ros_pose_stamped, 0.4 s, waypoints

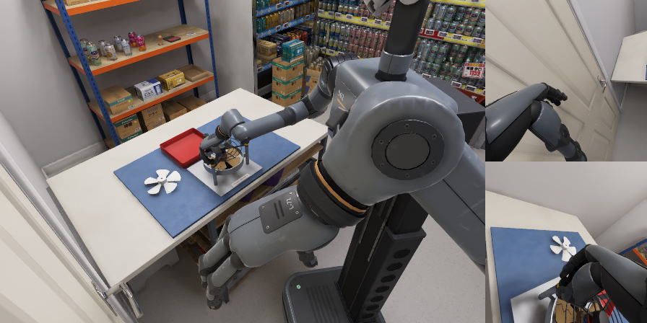R 512 -338 165, -1 1 -100, 95 -31 -1, 16, tips 18 29 123, 25 60 124, 6 63 125, -13 40 62. L 428 415 616, 0 0 -100, -100 0 0, 96, tips 17 13 122, 29 -106 123, 6 -107 125, -18 -107 121. Base. Camera 459 602 946, -6 -76 -65, -99 12 -5
right_pose: {position: {x: 0.5121, y: -0.3377, z: 0.1651}, orientation: {x: -0.809, y: -0.588, z: 0.003, w: 0.006}}
right_gripper: {position: 0.0162}
right_thumb: {thumb_x: 0.0177, thumb_y: 0.0287, thumb_z: 0.1233}
right_index: {index_x: 0.0247, index_y: 0.0600, index_z: 0.1243}
right_middle: {middle_x: 0.0056, middle_y: 0.0629, middle_z: 0.1249}
right_ring: {ring_x: -0.0132, ring_y: 0.0404, ring_z: 0.0618}
left_pose: {position: {x: 0.4284, y: 0.4149, z: 0.6156}, orientation: {x: 0.707, y: -0.707, z: 0.000, w: 0.000}}
left_gripper: {position: 0.0960}
left_thumb: {thumb_x: 0.0169, thumb_y: 0.0127, thumb_z: 0.1219}
left_index: {index_x: 0.0291, index_y: -0.1060, index_z: 0.1235}
left_middle: {middle_x: 0.0056, middle_y: -0.1069, middle_z: 0.1246}
left_ring: {ring_x: -0.0180, ring_y: -0.1070, ring_z: 0.1210}
base: {forward: 0.0000, left: 0.0000, turn_left: 0.000}

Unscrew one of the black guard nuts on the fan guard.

right_pose: {position: {x: 0.5086, y: -0.3362, z: 0.1636}, orientation: {x: -0.506, y: -0.863, z: 0.000, w: 0.007}}
right_gripper: {position: 0.0007}
right_thumb: {thumb_x: 0.0177, thumb_y: 0.0455, thumb_z: 0.1184}
right_index: {index_x: 0.0237, index_y: 0.0520, index_z: 0.1213}
right_middle: {middle_x: 0.0056, middle_y: 0.0518, middle_z: 0.1207}
right_ring: {ring_x: -0.0133, ring_y: 0.0414, ring_z: 0.0570}
left_pose: {position: {x: 0.4291, y: 0.4159, z: 0.6151}, orientation: {x: 0.707, y: -0.707, z: 0.000, w: 0.000}}
base: {forward: -0.0001, left: 0.0000, turn_left: 0.000}
